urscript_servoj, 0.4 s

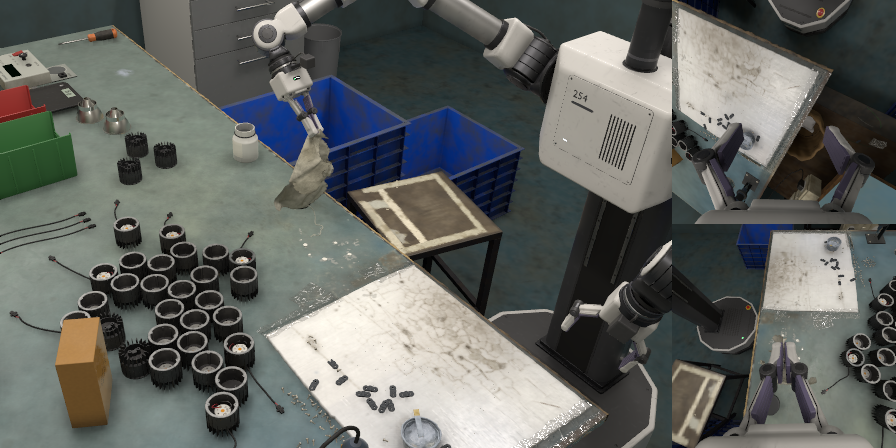R joints 134 37 69 14 -83 58, 575 -404 280, -6 70 -71, 100 9 0, 2. L joints 143 26 101 -1 -45 6, 538 324 210, 0 -34 -94, -34 88 -32, 96. Torso joints 619. Camera 1404 721 1060, -50 -63 -59, -80 60 4
servoj([2.3420, 0.6374, 1.1996, 0.2482, -1.4451, 1.0046]) # right
rq_move(250) # right
servoj([2.5003, 0.4457, 1.7544, -0.0248, -0.7843, 0.1044]) # left
rq_move(0) # left
set_torso([0.619])

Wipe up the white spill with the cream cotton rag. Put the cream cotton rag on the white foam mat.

servoj([2.3823, 0.5231, 1.3568, 0.3897, -1.3333, 1.0057]) # right
rq_move(251) # right
